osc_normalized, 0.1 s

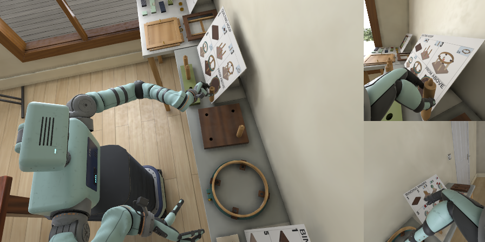R 469 -248 1176, 78 39 -49, 43 -90 -3, 81, tips 13 -10 103, 18 89 104, 3 90 105. L 650 296 966, 76 -5 -65, -6 -100 0, 11, tips 13 -23 104, 13 -54 105, 6 -38 53. Base. Camera 513 -273 1874, -3 44 -90, 98 -15 -10

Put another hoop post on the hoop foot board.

[0.000, 0.000, 0.000, 0.000, 0.000, 0.000, -1.00, 0.000, 0.000, 0.000, 0.000, 0.000, 0.000, 0.000, 0.000, 0.000, 0.117, -0.092, -0.005, -0.004, -0.004, -0.048, 1.00, 0.000, 0.000, 0.000, 0.000, 0.000, 0.000, 0.000, 0.000, 0.000, 0.000, 0.000, 0.000]
